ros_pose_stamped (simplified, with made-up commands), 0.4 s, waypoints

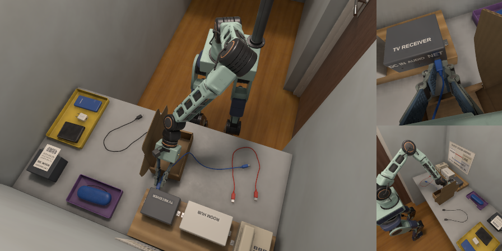R 670 -140 88, 71 -9 -70, -12 -99 1, 15. Base. Camera 888 78 1173, -42 -14 -90, -26 97 -3
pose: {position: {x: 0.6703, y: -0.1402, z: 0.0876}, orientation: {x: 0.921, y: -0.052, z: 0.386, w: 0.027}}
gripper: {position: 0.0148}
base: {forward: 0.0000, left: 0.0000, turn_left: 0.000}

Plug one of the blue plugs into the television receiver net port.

pose: {position: {x: 0.6907, y: -0.1414, z: 0.0869}, orientation: {x: 0.920, y: -0.051, z: 0.388, w: 0.026}}
gripper: {position: 0.0000}
base: {forward: 0.0001, left: 0.0001, turn_left: 0.000}
